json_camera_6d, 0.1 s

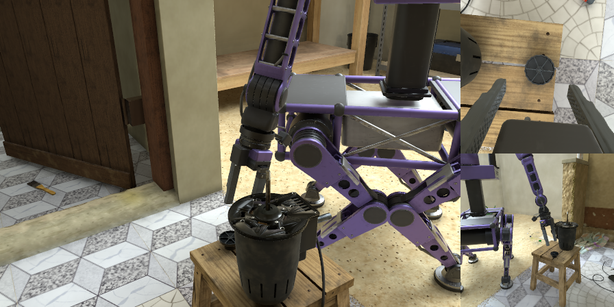R 19 112 851, -21 94 28, -51 -35 78, 73. Camera 853, -3 -90 -43
{"arm": {"position": [0.019, 0.112, 0.851], "rotation": [-0.832, -0.015, -0.554, -0.514, -0.351, 0.782], "gripper": 0.073}}

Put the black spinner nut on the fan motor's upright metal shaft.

{"arm": {"position": [0.017, 0.122, 0.855], "rotation": [-0.837, -0.018, -0.548, -0.507, -0.353, 0.786], "gripper": 0.068}}
